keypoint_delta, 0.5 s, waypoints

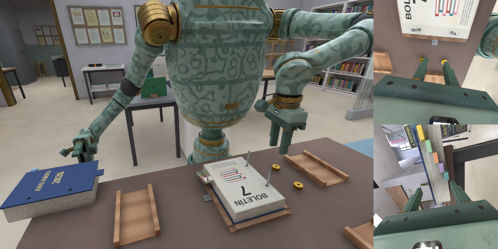R -378 370 532, 29 1 -96, -1 100 0, 69. L 258 280 472, 0 100 -1, -15 1 99, 38. Base. Camera 403, -1 40 92, 100 3 0

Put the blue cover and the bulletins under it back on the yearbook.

R487509444501499501501499501 L500500500 B500500500
